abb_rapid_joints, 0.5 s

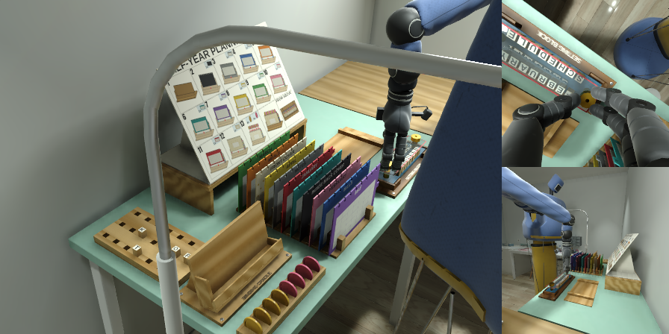R joints 92 46 -116 128 -69 -14 27, 544 -225 76, 0 1 -100, -78 63 0, 14, tips 0 -19 175, 15 18 177, -15 18 177. Torso joints 811. Base. Camera -278 716 856, 71 -44 -56, -53 -85 0
MoveAbsJ [91.6,46.2,-116.2,127.7,-68.8,-14.4,27.4], vmax, fine, tool0;
g_MoveTo 14.0;
Set_thumb [0.0,-18.7,175.1];
Set_index [15.2,17.8,176.8];
Set_middle [-15.2,17.7,176.6];
Set_torso [810.8];
Set_base [0.0,0.0,0.0];

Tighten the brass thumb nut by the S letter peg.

MoveAbsJ [89.4,46.7,-113.8,127.6,-70.5,-15.0,80.7], vmax, fine, tool0;
g_MoveTo 0.0;
Set_thumb [0.0,-1.4,167.5];
Set_index [15.2,5.0,172.1];
Set_middle [-15.2,5.0,172.0];
Set_torso [814.5];
